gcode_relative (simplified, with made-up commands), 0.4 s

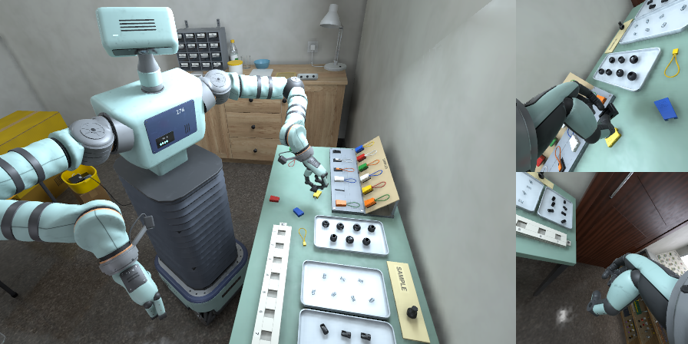R 505 -360 163, 0 0 -100, 98 -17 0, 16, tips 14 19 91, 14 60 92, 5 36 62. L 533 230 70, 3 -3 -100, -99 -13 -3, 5, tips 15 -26 90, 15 -50 92, 5 -37 57. Base. Camera 846 -397 688, -53 58 -62, 77 64 -6

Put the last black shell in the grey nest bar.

T1 G91 G1 X0.1 Y0.3 Z0.1 A0.0 B0.0 C0.0 S16.9
T2 G91 G1 X16.2 Y25.9 Z4.8 A-1.9 B0.0 C-16.7 S1.5
